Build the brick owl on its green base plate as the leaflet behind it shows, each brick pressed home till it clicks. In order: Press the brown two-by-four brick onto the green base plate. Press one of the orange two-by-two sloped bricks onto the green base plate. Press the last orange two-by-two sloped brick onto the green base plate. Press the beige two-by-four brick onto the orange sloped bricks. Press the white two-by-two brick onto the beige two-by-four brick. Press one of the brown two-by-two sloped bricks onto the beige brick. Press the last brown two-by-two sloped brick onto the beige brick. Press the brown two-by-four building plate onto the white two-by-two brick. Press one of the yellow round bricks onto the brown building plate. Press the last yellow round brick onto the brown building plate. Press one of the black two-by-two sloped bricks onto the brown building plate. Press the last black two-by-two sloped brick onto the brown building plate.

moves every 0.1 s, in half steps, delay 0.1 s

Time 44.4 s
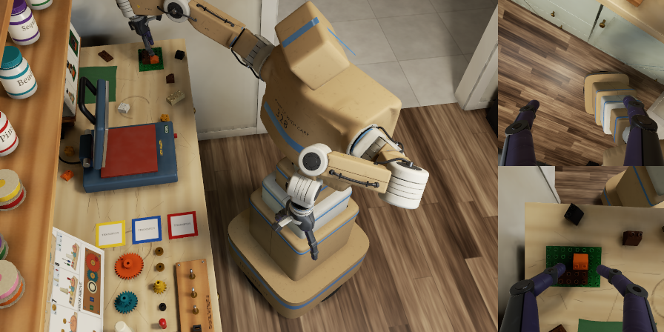C553 R409818633521598503516500401048t500468646i500532646e449744600 L535796414500600500438500579126t500575646i500426647e589724408

R504442499e506444498 L503444500e496450508
R504446499e504450499 L503450500e495454506
R502452499e503454500 L503454500e495458504
R503460498e503458500 L503462500e496460501
R504474499e500466503 L503476500e495468496
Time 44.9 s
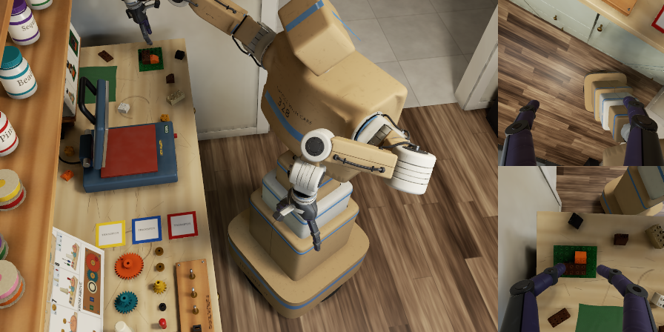C553 R409806633521598503516500401048t500468646i500532646e451730600 L535783414500600500438500579126t500575646i500426647e589712409

hold
hold
hold
hold
hold
R518496494
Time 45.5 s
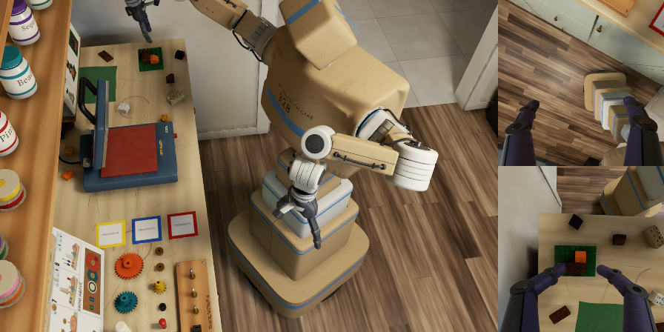C553 R409805633521598503516500401048t500468646i500532646e451728600 L535783414500600500438500579126t500575646i500426647e589710408

R536498485
R559498476
R579500469
R593502464
R599502462
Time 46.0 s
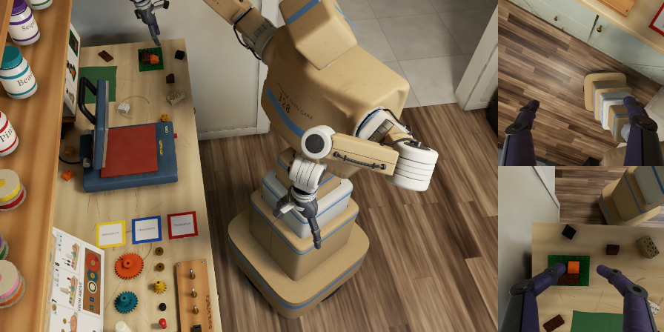C553 R422806628520598503516500401048t500468646i500532646e464715609 L535783414500600500438500579126t500575646i500426647e589710408

R603502461e574462539
R603502461 L502498499
R600502460
R600504460e569498546
R598504464e566516555
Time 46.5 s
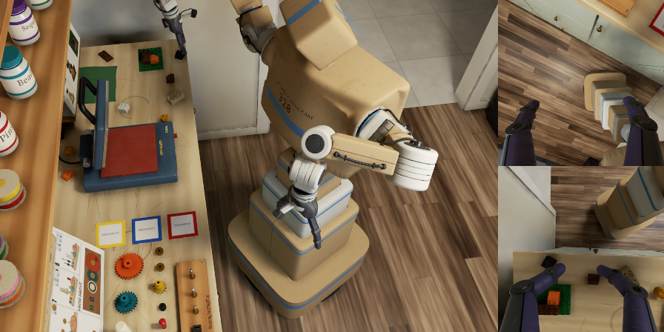C553 R448807617520598504516500401048t500468646i500532646e484708620 L535783414500600500438500579126t500575646i500426647e588710409

R592502466e557524553
R570500473e540522537
R550500480e524516522
R527500490
hold
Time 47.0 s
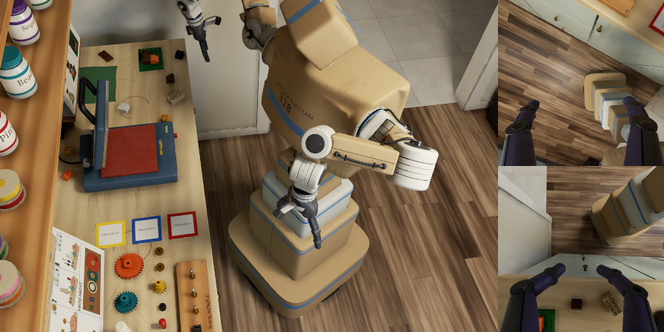C553 R466808610520598503516500401048t500468646i500532646e495712629 L535783414500600500438500579126t500575646i500426647e588710409

hold
hold
hold
hold
R502498499
hold
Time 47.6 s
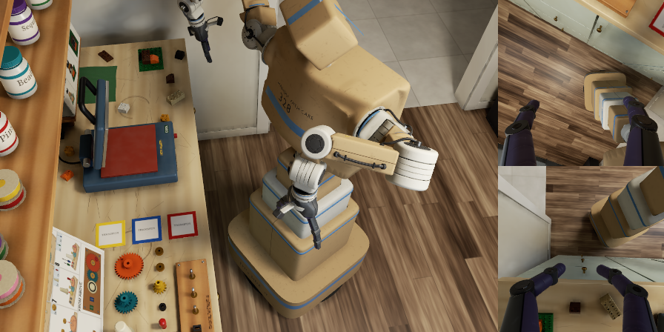C553 R466808610521598503516500401048t500468646i500532646e495713629 L535783414500600500438500579126t500575646i500426647e588710409

hold
hold
R503496500 B501501502
B504503510
B509506522
B515510534
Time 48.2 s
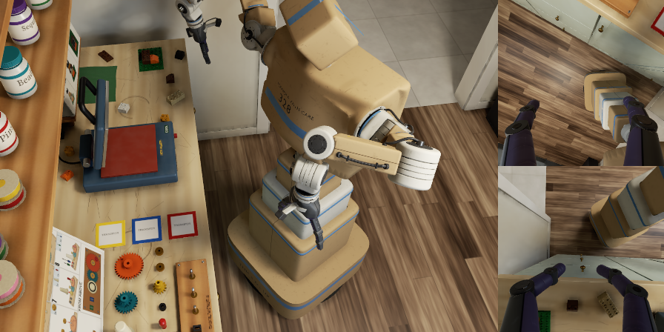C553 R461808603520598504520500402048t500468646i500532646e491712625 L539782410500600500435500576126t500575646i500426647e591710407

B519514544
B523517554
B527520563
B530522570
B531524575
